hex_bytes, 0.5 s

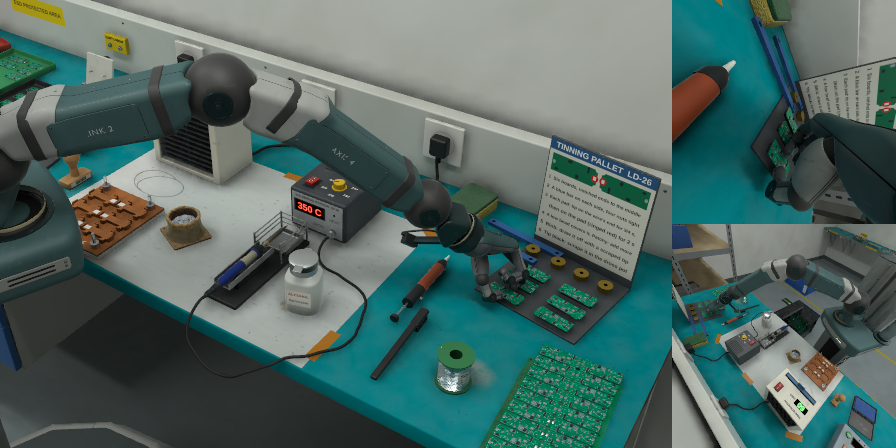R 287 908 1026, 33 85 -41, 79 0 62, 11, tips 18 28 106, 18 64 108, 7 44 73. Base. Camera 917, 0 60 80, 100 0 0

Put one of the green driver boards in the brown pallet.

800800800800800800FFF7FF8137FC8008008008008017C9800800800
